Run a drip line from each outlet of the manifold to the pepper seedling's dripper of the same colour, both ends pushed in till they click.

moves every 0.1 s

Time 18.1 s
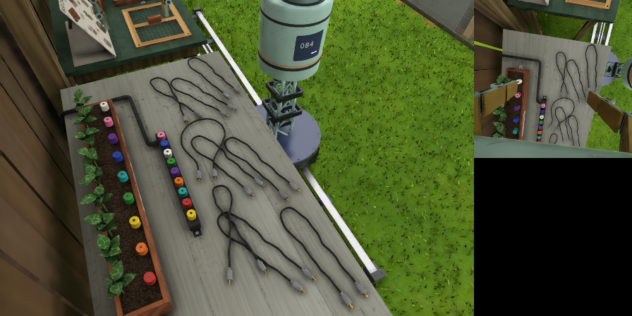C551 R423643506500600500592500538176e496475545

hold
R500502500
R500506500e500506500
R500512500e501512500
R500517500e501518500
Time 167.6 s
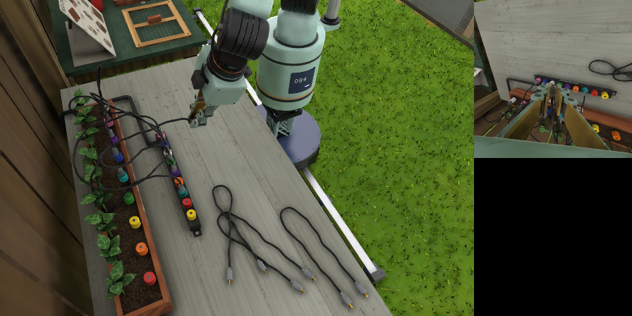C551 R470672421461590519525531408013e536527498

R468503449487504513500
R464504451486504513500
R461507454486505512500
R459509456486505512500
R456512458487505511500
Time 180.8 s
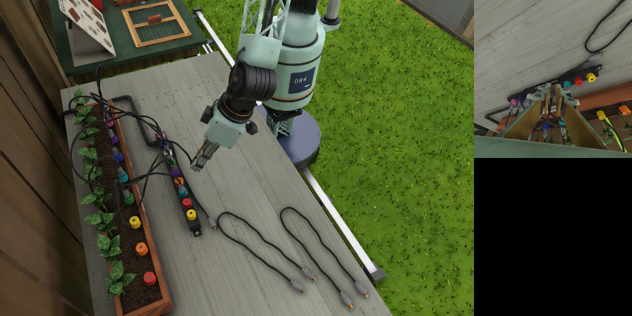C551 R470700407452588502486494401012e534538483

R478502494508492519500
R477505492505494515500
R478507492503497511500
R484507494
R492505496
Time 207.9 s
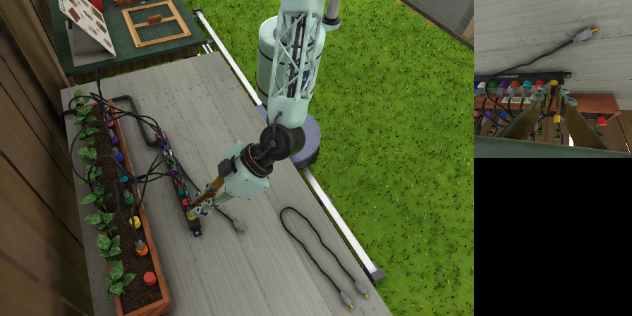C551 R471712375435575492512500401012e542560459

R499505501
R499502501
R499500501
R500498501
hold
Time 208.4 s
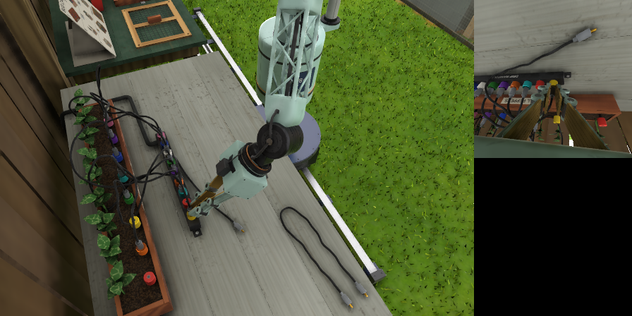C551 R471712375436577492512500401012e541559460

hold
hold
R500500500500500500500
hold
hold
hold
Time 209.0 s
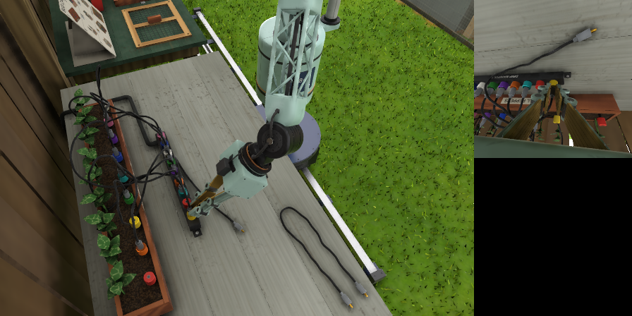C551 R471712375436577491513499401012e541559460

R500500500500500500514
hold
hold
hold
hold
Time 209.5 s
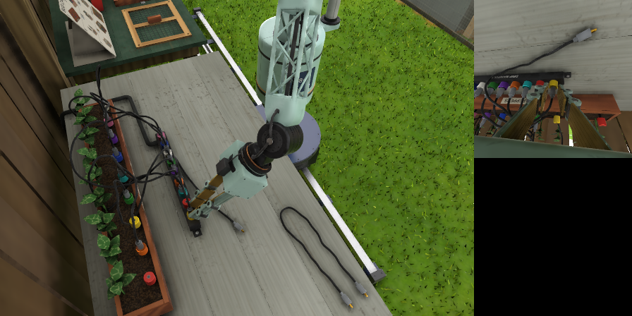C551 R471712375436577491513499401027e541559460

hold
R503496501
R510487502500499500500
R519477503499499499500
R526471503498501495500
R526473501497504490500
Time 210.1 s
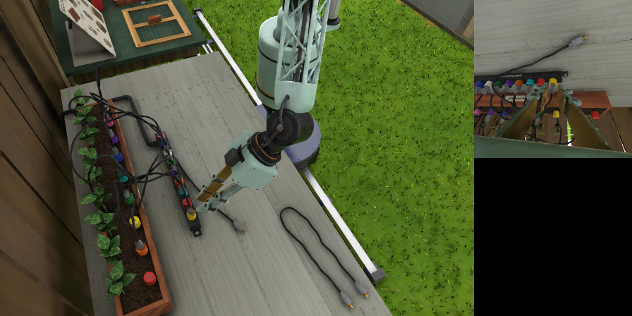C551 R479703376438578489513497401027e545551466

R521478500497507485500
R515485499496509481500
R512489498495510479500
R511491497495510478500
R510494497495509478500
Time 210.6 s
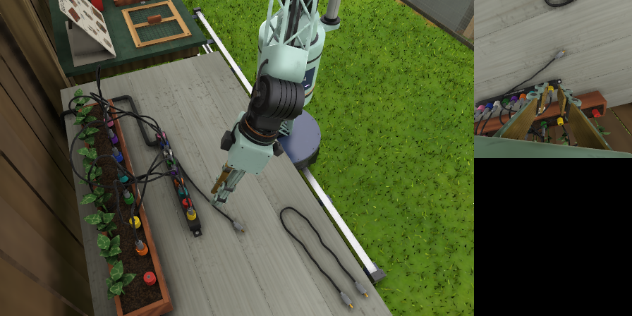C551 R488694375464593490494486401027e540543475

R509495498495509479500
R508497498494509479500
R507501497494509478500
R506503498494508477500
R506506497494508477516
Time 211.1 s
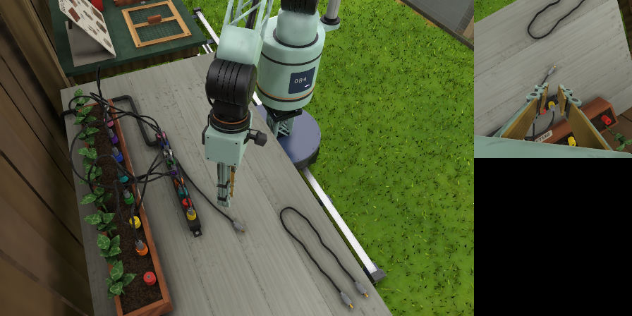C551 R493693374498598483471483406027e528542480

R505508497493509477500
R505511497493510477500
R504513498493510477500
R504516498492510477500
R502519498492510477500
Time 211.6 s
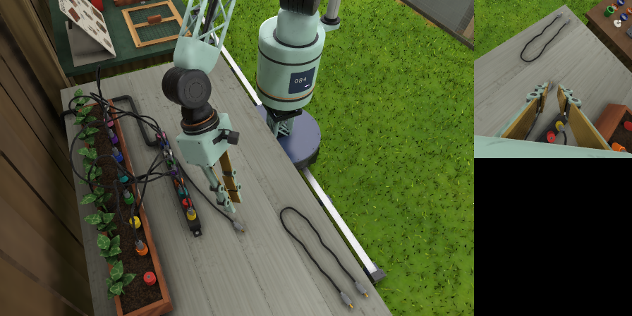C551 R496699373530590468448488415027e512548480

R502521498492511477500
R502526498492511479500
R502528497493510482500
R502529497496506488500
R502527497499502494500
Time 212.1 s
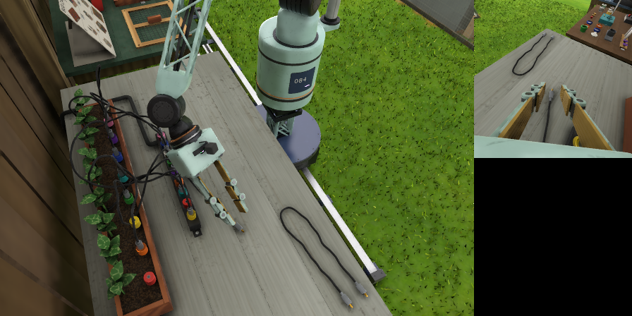C551 R497713371550572452432498427043e497561476

R502519499500501497500
R501510500
R500503500500500500500
hold
hold
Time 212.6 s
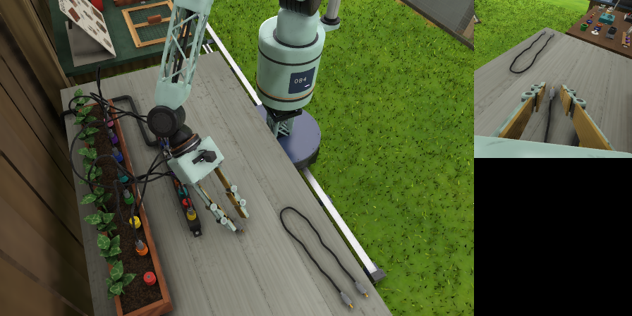C551 R498718371552571451431500427043e494566473

hold
R499502501500501500492
R498504501
R499506500
R500509499
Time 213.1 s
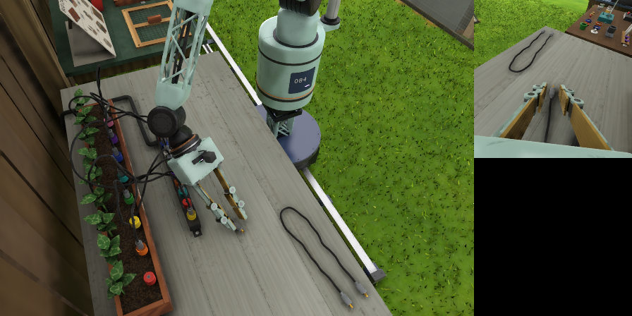C551 R497720371551571451431500428035e494567473

R501510499
R501509499
R501506500
R501503500
hold
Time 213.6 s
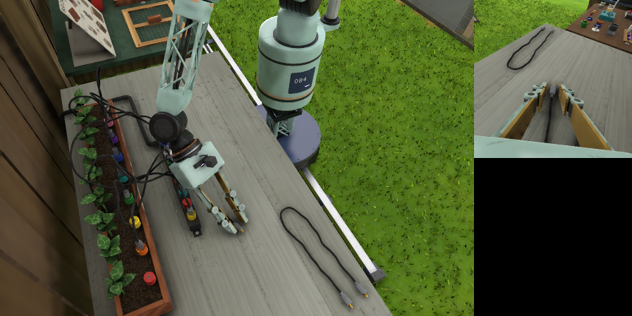C551 R498724371551571451431500428035e493569471

hold
R499500500500500500465
hold
R500500500
hold
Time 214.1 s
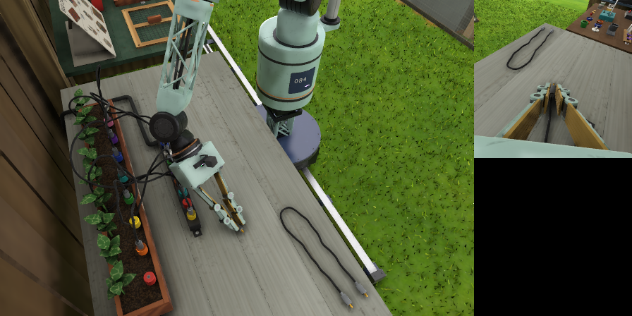C551 R498723371551571451431500428014e493569471

hold
hold
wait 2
R498487500499500501500
R495473500498500503500
R487461500499497508500
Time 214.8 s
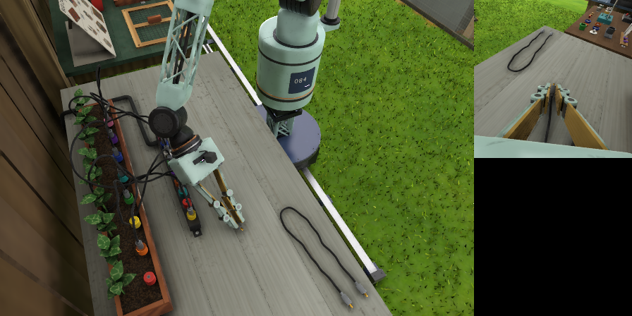C551 R497718371549571449431497428013e495565474

R480459497501493513500
R476461495504489518500
R474466494505488522500
R471471494505488525500
R469473494505490525500
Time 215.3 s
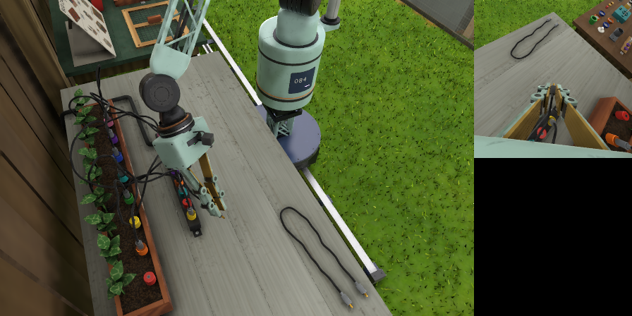C551 R483698369532587462450481416013e505552481

R467476494506491525500
R466478494506492526500
R465482493507492526500
R465484494507493526500
R465487494507494526500
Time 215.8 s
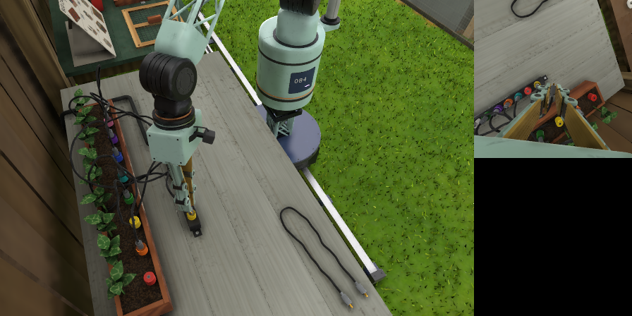C551 R465687366497597476475476406013e514548479

R466489494507494526500
R467493493508494526500
R468496494508494525500
R471497495508493526500
R474500495509493526500
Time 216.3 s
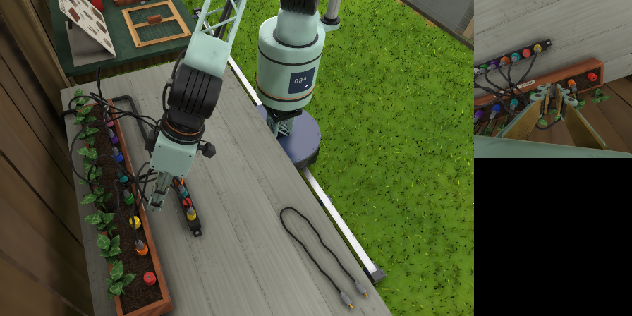C551 R447683364459590487497484401013e521552472

R479502495508494525500
R482505496508494522500
R486506497506494519500
R488508497505496515500
R491509497503498509500
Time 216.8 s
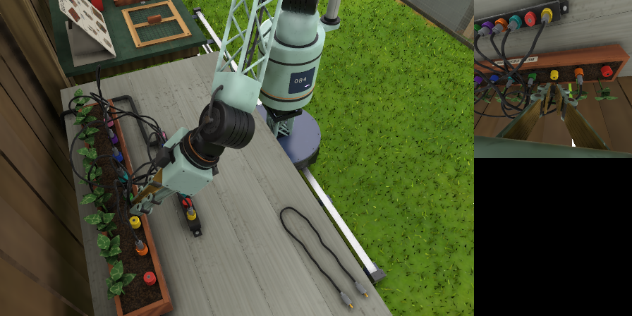C551 R438686362432573492511498401013e527559463

R494508499
R497504500
hold
R500500500
hold
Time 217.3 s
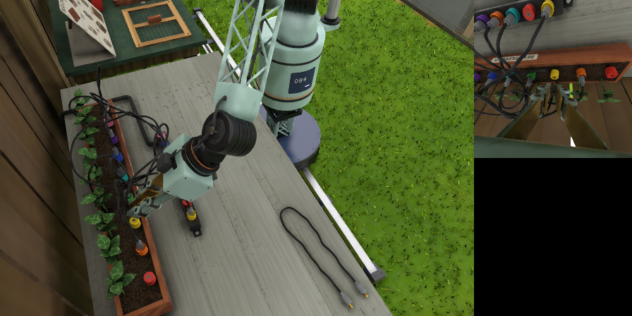C551 R436688362430571492511500401013e526561462

R500500500501500500500
R500500500
hold
hold
hold
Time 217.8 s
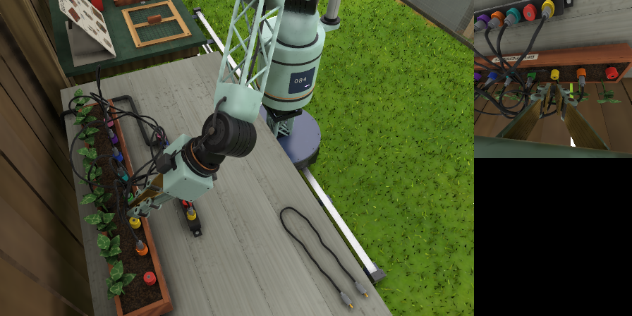C551 R436688362430571493511500401013e526562461

R499507500
R499513500
R499513500
R500509501
R500508500500499500500
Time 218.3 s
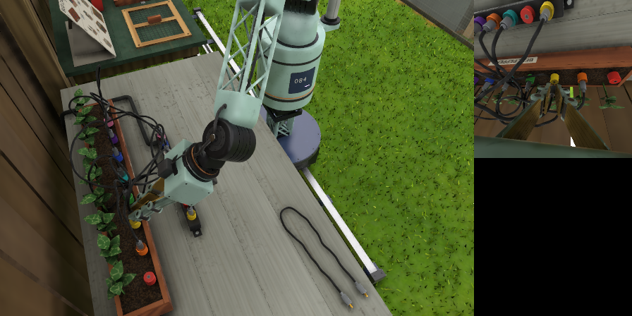C551 R436692362429570493511500401013e526564460

R499508500
R500508500
R500510500
R499511500
R499513500
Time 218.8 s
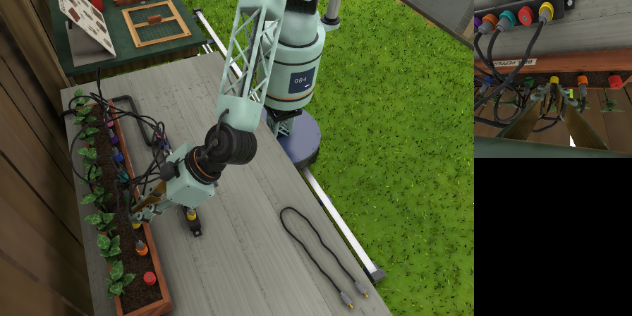C551 R436695362428569492512500401013e526566459

hold
hold
R499505501
R499502501
R499500501
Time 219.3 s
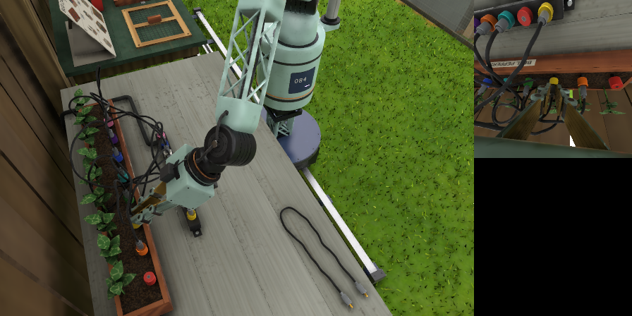C551 R436696362429570492512500401013e525566459

R500498501
hold
hold
hold
R500500500500500500500
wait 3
R500500500500500500513
hold
hold
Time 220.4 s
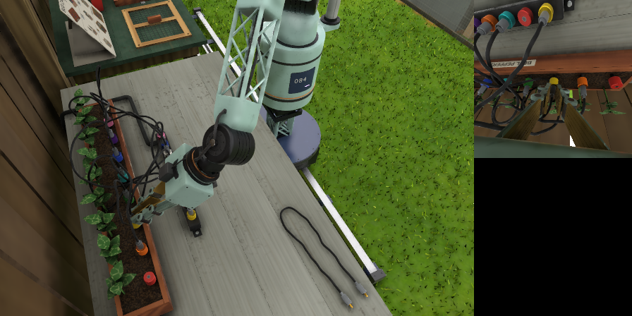C551 R436696362430571492512500401013e525566459

hold
hold
hold
R504497501
R514489502501499500500
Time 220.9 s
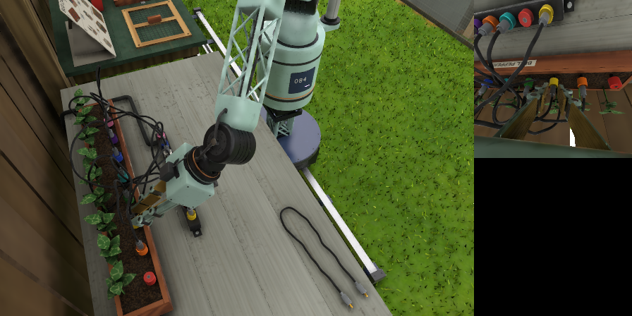C551 R437695362430571492512500401026e526565459

R526480503501498500500
R538475503500496500500
R546473501500495500500
R553474499501495499500
R557478496501494499500
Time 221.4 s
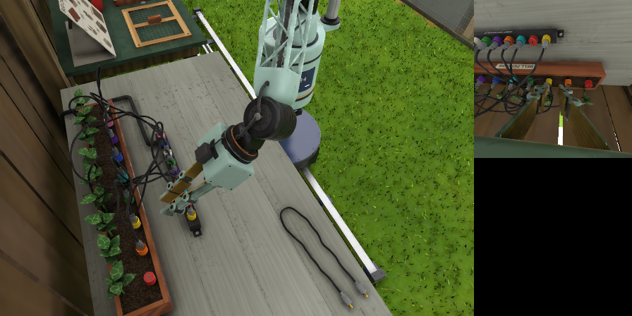C551 R461681362431570485522500402026e539552466

R558481493501494499500
R559484490499495495500
R559489488496499488500
R556490487494502481500
R551494486492504476500
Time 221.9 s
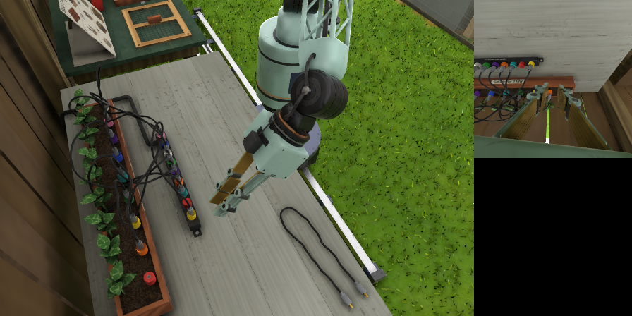C551 R493674356445580477524488404026e552543473

R546497486491506473500
R544499485490506472500
R542501483491506473500
R542502484491507474500
R542505483491507474500
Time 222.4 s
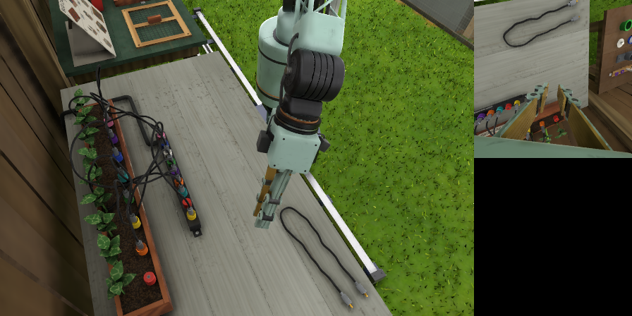C551 R517675348480592467499466406026e550539478

R540508483492508475500
R538510482493508475516
R537512482494508475500
R535513483494509476500
R535515482494510477500
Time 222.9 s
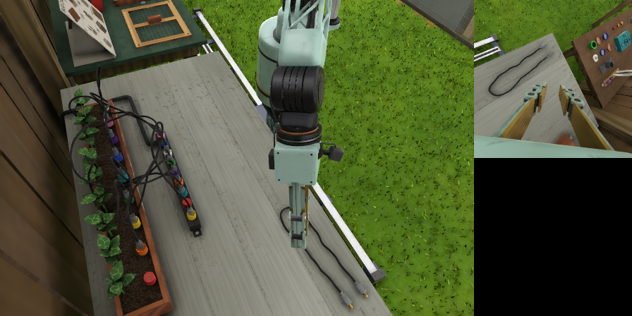C551 R537681338511589456467462414042e547542475

R533517483495510477500
R531517484496510478500
R529518484497511478500
R527521484497512478500
R524521485497512479500
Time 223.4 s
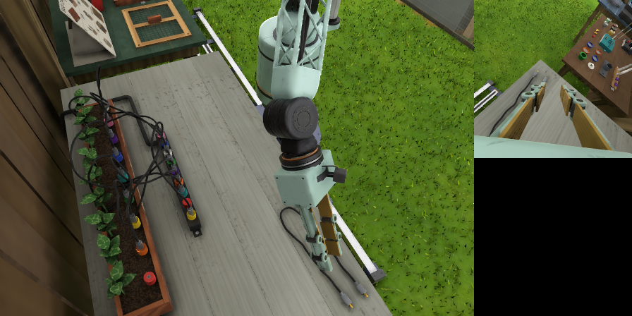C551 R553691330532579447436476427042e544550467

R522522487497512479500
R519524488498513480500
R517526487498513482500
R516528488499510485500
R512529490499506490500
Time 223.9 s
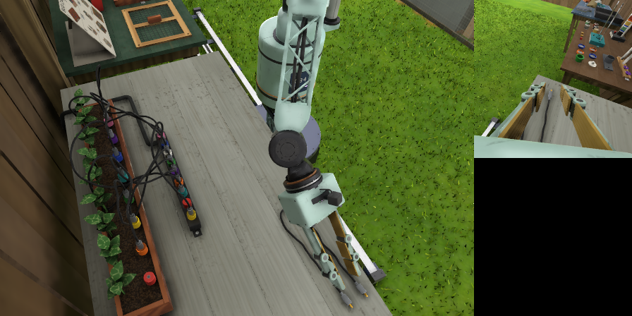C551 R564705323542566438418498443042e543562457

R508526492500503495500
R505517495
R502510498500500499500
hold
hold
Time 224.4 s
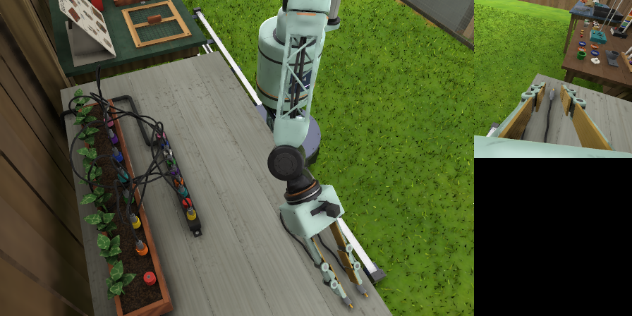C551 R565711322543565437417500444042e543568452

hold
R501511495500500500493
R503520491499500500500
R504525491
R503519495
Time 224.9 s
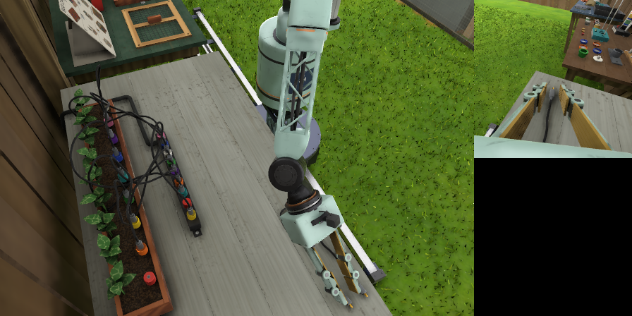C551 R567719319543564437417500444035e543574448

R501516497
R501511498
R500505499
R500502500
R500500500
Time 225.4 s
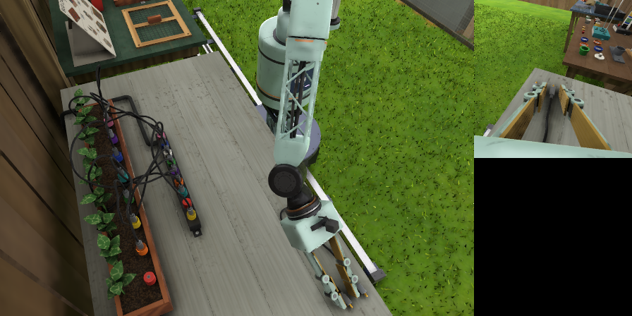C551 R567724318543564437417500444036e543578446

hold
R500500500500500500464
hold
hold
hold
hold
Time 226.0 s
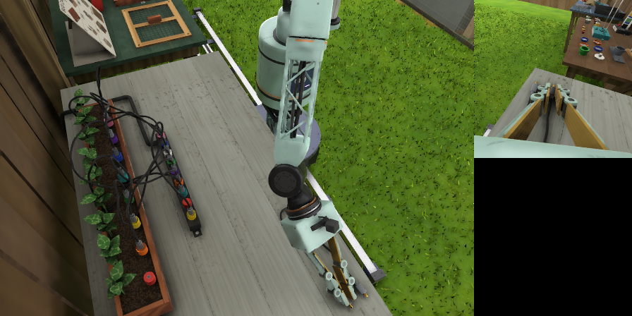C551 R567724318543564437417500444013e543578446

hold
hold
hold
R495490501
R490481503501500501500
R487480505505500503500
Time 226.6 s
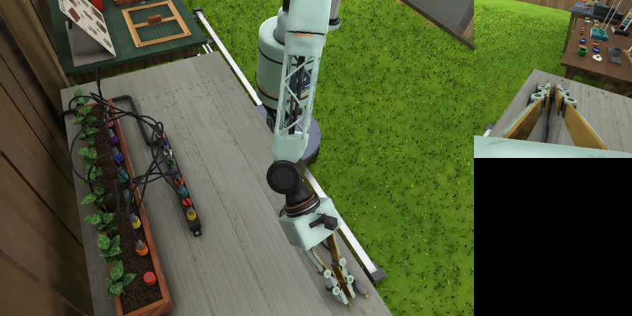C551 R565719319543564436417500444013e542575448

R488487504508499505500
R489490503509499506500
R489490504509500507500
R489491505510500507500
R488491505510500508500
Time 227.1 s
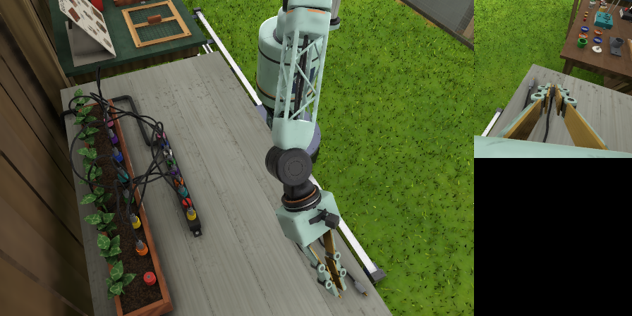C551 R559713321536577448418500443013e543569452

R487493507510499508500
R486492509510499508500
R483492511512499509500
R480492513514498510500
R475492519516497513500
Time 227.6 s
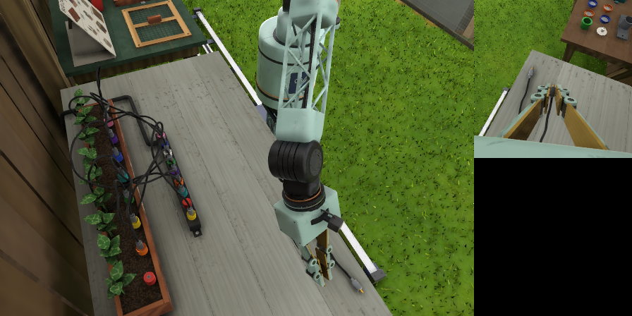C551 R550709326525591466419500441013e545567453

R470492524518496515500
R467492529519496516500
R466493532520495517500
R465494535520493517500
R464495538519491518500
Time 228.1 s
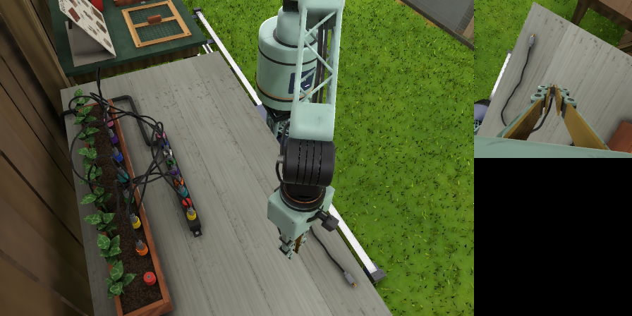C551 R532704343500600499425499434013e547571450

R464496540518490518500
R464496542517489518500
R463497542515487517500
R462497541514486516500
R461497540512485515500
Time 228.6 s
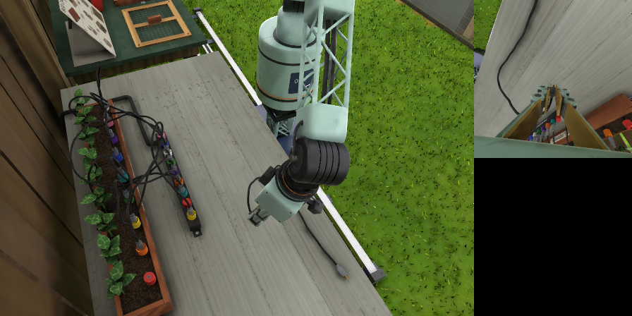C551 R511702365469593520442499419013e550568451

R460499538510483515500
R458497536508481514500
R457497532506480512500
R455499526504478510500
R456500520503477508500
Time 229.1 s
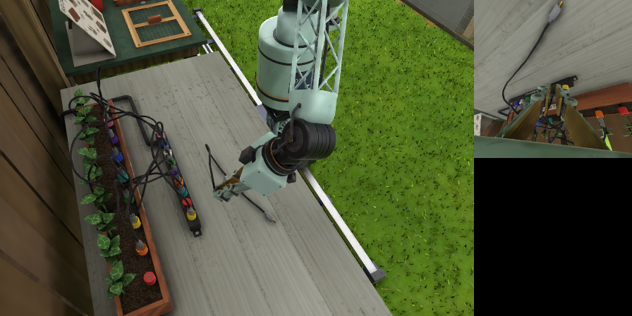C551 R487700382442581514475499403013e549557461

R460501513502478506500
R466502507501480504500
R473505503501483502500
R481506501501487501500
R489507499500492500500
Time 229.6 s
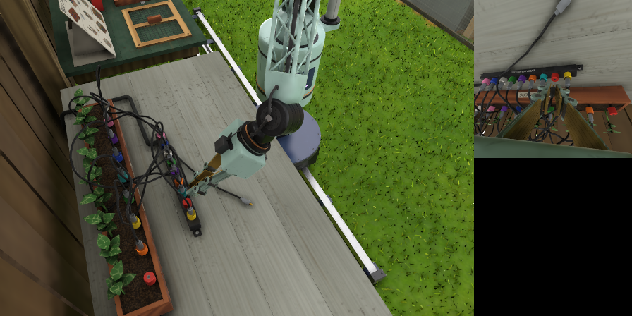C551 R469702386436576494509500400013e541550468

R493506499
R496504500
hold
hold
hold
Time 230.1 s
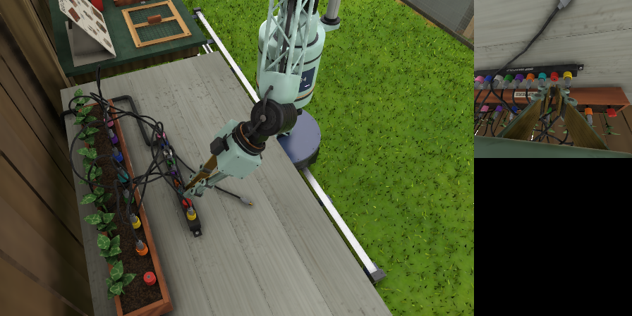C551 R467703385436576492512499401013e539550468

R501507500501500500500
R500512500
R500513500
R500509501
R500508500
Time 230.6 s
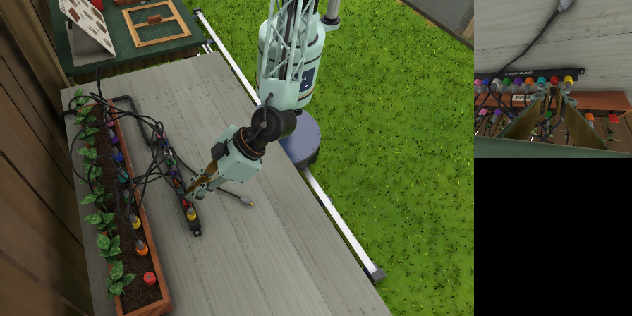C551 R468708385436576492512500401013e539553466

R500508500
R500507500
R500509501
R500510501
R500512501
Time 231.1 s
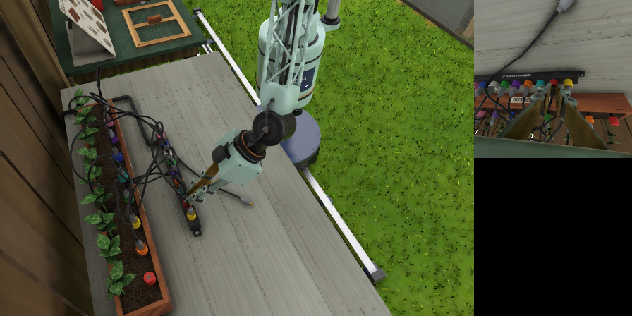C551 R468711385435575491513499401013e539555464

R500510501502501498500
hold
R500505502
R500502502
R500500502
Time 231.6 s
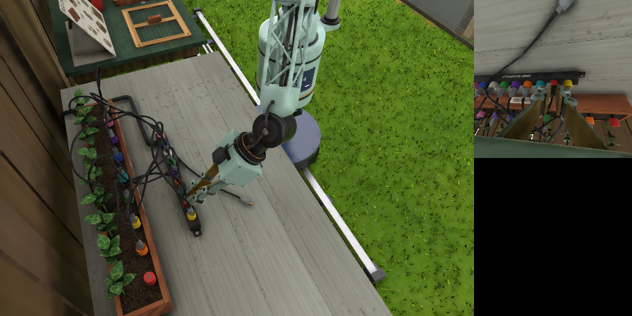C551 R468712385435576492512500401012e539555463

R500498502
hold
hold
hold
R500500500500500500500
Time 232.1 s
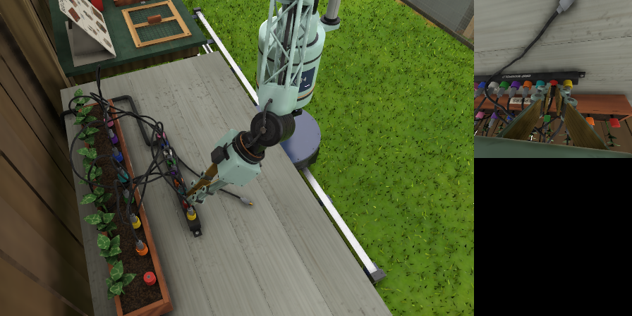C551 R468712385436577492512500401012e539555464

hold
hold
hold
hold
hold
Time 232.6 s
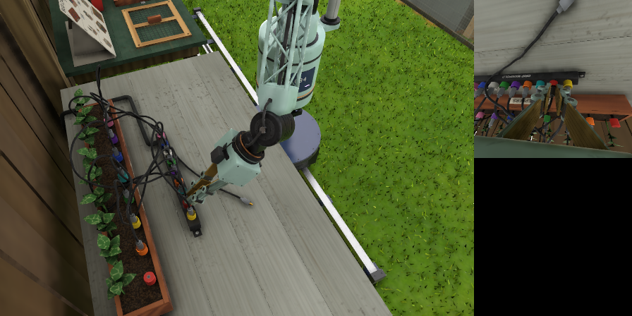C551 R468712385436577492513500401012e538555464

hold
hold
R500500500500500500514
hold
hold
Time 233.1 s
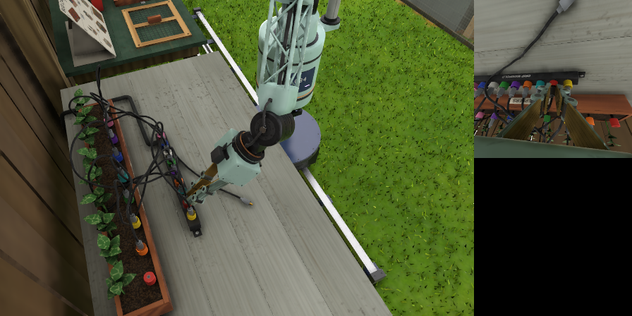C551 R468712385436577492513500401018e538555464

hold
R502497500
R509489502
R518479504500499499500
R527472506499500496500
